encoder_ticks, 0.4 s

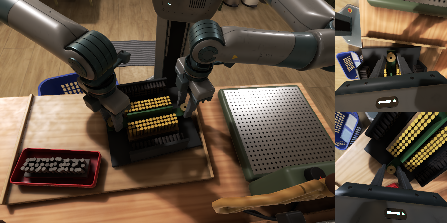R joints 100 40 -100 102 -83 85 98, 612 -214 70, 0 0 -100, 61 79 0, 41. L joints 93 18 -89 105 93 -91 -158, 543 4 70, 0 -1 -100, 90 43 0, 41. Torso joints 696. Base. Camera 886 -91 590, -53 7 -85, -3 99 10
3188,2502,908,3204,1102,3014,3165,41,3102,2253,1039,3243,3102,1013,254,41,696,0,0,2048

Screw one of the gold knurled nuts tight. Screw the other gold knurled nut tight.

3181,2504,915,3208,1092,3017,3005,41,3100,2254,1036,3244,3104,1012,454,41,696,0,0,2048
